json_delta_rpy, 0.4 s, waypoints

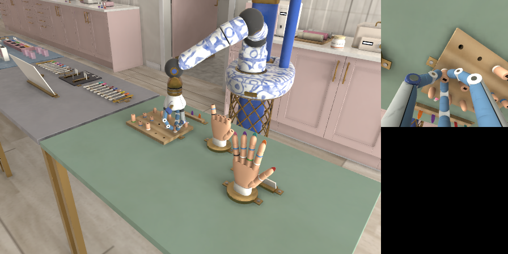R 521 -218 41, 0 0 -100, -36 -93 0, 13, tips 0 -14 146, 13 7 146, -13 7 146. Base. Camera 1475 207 622, -82 -31 -49, -36 93 2

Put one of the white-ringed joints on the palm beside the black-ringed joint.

{"arm": {"position": {"x": 0.0, "y": 0.0, "z": 2.4}, "grip": 0.00, "thumb": {"thumb_x": 0.0, "thumb_y": 10.7, "thumb_z": -4.7}, "index": {"index_x": -13.7, "index_y": -8.0, "index_z": -7.9}, "middle": {"middle_x": 13.0, "middle_y": -6.7, "middle_z": -6.9}}, "base": {"forward": -0.3, "left": 0.0, "turn_left": 0.0}}
